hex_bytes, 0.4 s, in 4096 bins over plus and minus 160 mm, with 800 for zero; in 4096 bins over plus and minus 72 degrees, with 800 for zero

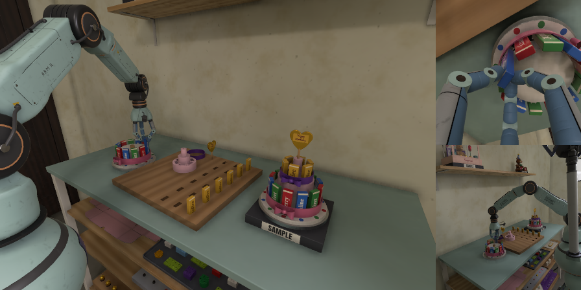R -339 317 953, 3 100 0, -100 3 5, 6, tips 0 -15 146, 6 7 143, -6 7 143. Base. Camera 1286, 0 34 94, 100 0 0

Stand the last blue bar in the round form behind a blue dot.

80380891C800800800F89800800800800800800800800800800800800
